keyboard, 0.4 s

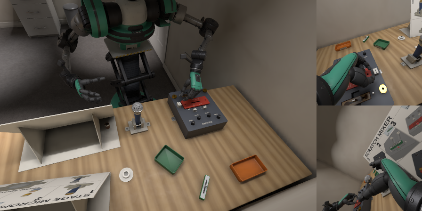R -221 531 551, 99 -16 2, 2 0 -100, 96, tips 15 -12 123, 21 106 124, 4 106 125, -13 107 122, -28 104 102. L 182 615 600, -42 90 -16, -33 1 94, 10, tips 15 -29 124, 15 -65 125, 6 -43 74, -10 -40 66, -22 -39 60. Base. Camera 744, 6 76 65, 100 -8 0

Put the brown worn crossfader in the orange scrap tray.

L> d38 f3 w53 i6 e1 l18 x5 thumb -1 0 1 index -1 1 1 middle 0 -1 -1 little 0 0 1
